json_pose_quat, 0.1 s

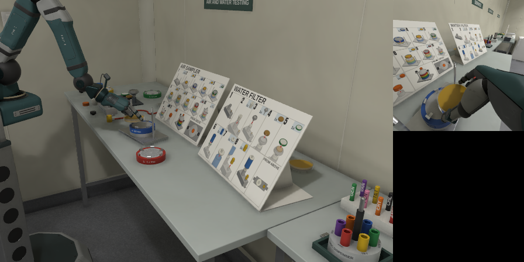R 335 -402 954, 63 -11 -77, -18 -98 0, 56, tips 15 0 125, 15 96 126, 6 45 63. Base. Camera -697 -1356 1412, 79 49 -36, 53 -85 0
{"arm": {"position": [0.335, -0.402, 0.954], "rotation": [0.030, 0.937, -0.083, 0.338], "gripper": 0.056, "thumb": [0.015, 0.000, 0.125], "index": [0.015, 0.096, 0.126], "middle": [0.006, 0.045, 0.063]}, "base": [0.000, 0.000, 0.000]}

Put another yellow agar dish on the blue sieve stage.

{"arm": {"position": [0.348, -0.403, 0.954], "rotation": [0.027, 0.938, -0.075, 0.338], "gripper": 0.041, "thumb": [0.016, 0.009, 0.126], "index": [0.015, 0.088, 0.128]}}
